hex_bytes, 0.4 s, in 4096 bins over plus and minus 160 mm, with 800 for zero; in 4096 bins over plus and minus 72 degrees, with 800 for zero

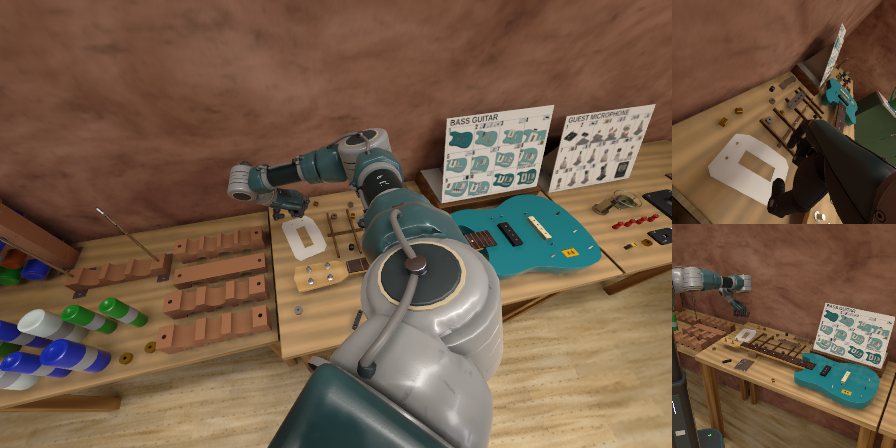R -139 632 512, 0 100 0, 90 0 43, 31, tips 16 15 107, 16 79 108, 6 44 74, -10 40 66, -21 39 60. Base. Head -57 53. Camera 769, 0 80 60, 100 0 0

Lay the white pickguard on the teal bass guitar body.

7F68287FE806802800ADD80080080080080080080080080080080080080080080083A83F81B800800
